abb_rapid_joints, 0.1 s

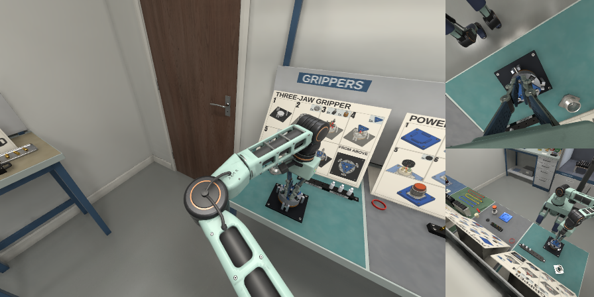R joints -71 81 -103 99 -101 -100 164, 493 174 85, 1 -1 -100, 26 97 -1, 8. Torso joints 333. Base. Camera -5 179 605, 70 41 -59, 51 -86 0
MoveAbsJ [-70.9,81.1,-102.9,99.4,-101.4,-100.1,164.2], vmax, fine, tool0;
g_MoveTo 8.3;
Set_torso [333.4];
Set_base [0.0,0.0,0.0];

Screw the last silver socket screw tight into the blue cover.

MoveAbsJ [-71.0,81.1,-102.9,99.5,-101.4,-100.1,164.3], vmax, fine, tool0;
g_MoveTo 22.5;
Set_base [-0.2,0.1,0.0];
